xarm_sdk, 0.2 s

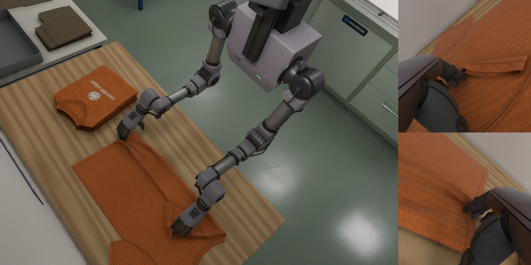R 475 -250 17, 3 0 -100, 100 0 3, 96, tips 15 -12 123, 26 106 124, 5 106 125, -16 107 122, -39 101 104. L 550 247 19, 4 0 -100, -100 1 -4, 96, tips 15 13 123, 26 -106 124, 5 -106 125, -16 -106 122, -39 -98 105. Base. Camera 928 443 1362, -45 -31 -84, -74 65 16
right.set_servo_cartesian([474.7, -250.4, 16.6, 178.2, -0.2, 89.8])
right.set_gripper_position(850)
right.move_thumb(14.8, -12.1, 122.7)
right.move_index(26.0, 105.8, 124.2)
right.move_middle(5.0, 106.1, 125.3)
right.move_ring(-16.2, 106.8, 121.8)
right.move_little(-39.5, 100.8, 103.8)
left.set_servo_cartesian([549.9, 247.0, 18.8, -177.8, 0.0, -90.3])
left.set_gripper_position(850)
left.move_thumb(14.8, 12.8, 122.6)
left.move_index(25.9, -105.7, 124.3)
left.move_middle(5.0, -105.8, 125.3)
left.move_ring(-16.1, -106.3, 121.8)
left.move_little(-38.9, -98.4, 105.1)
base.move(0.0, 0.0, 0.0)

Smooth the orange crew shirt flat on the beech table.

right.set_servo_cartesian([477.6, -249.9, 16.7, 178.3, -0.2, 89.8])
right.move_thumb(14.9, -12.3, 122.6)
right.move_index(26.4, 105.8, 124.2)
right.move_middle(5.0, 106.1, 125.7)
right.move_ring(-15.8, 106.8, 121.8)
right.move_little(-39.2, 102.3, 103.5)
left.set_servo_cartesian([552.8, 247.2, 18.7, -177.7, 0.0, -90.3])
left.move_thumb(14.5, 12.3, 122.7)
left.move_index(25.5, -105.7, 124.3)
left.move_middle(5.0, -105.3, 125.2)
left.move_ring(-16.5, -106.0, 121.8)
left.move_little(-39.9, -102.1, 103.2)
base.move(0.1, -0.1, 0.0)
